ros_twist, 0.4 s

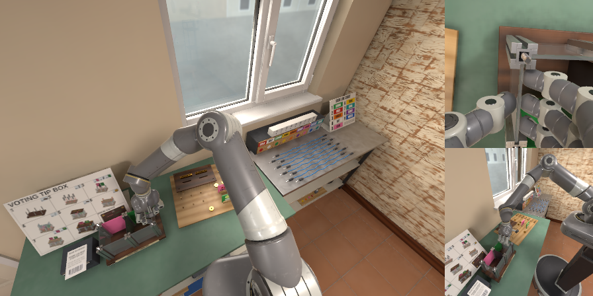R 450 428 146, -5 11 -99, -34 93 12, 2, tips 0 -15 175, 30 11 178, 0 11 178, -30 10 178. Base. Camera 21 144 963, 71 -11 -70, -15 -99 0

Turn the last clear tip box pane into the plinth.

twist: {linear: {x: 0.000, y: 0.000, z: 0.000}, angular: {x: 0.00, y: 0.00, z: 0.00}}
gripper: {position: 0.047}
thumb: {thumb_x: 0.000, thumb_y: -0.063, thumb_z: 0.001}
index: {index_x: 0.000, index_y: 0.055, index_z: 0.000}
middle: {middle_x: 0.000, middle_y: 0.054, middle_z: 0.000}
ring: {ring_x: 0.000, ring_y: 0.054, ring_z: 0.000}
cmd_vel: {linear: {x: 0.000, y: 0.000}, angular: {z: 0.000}}
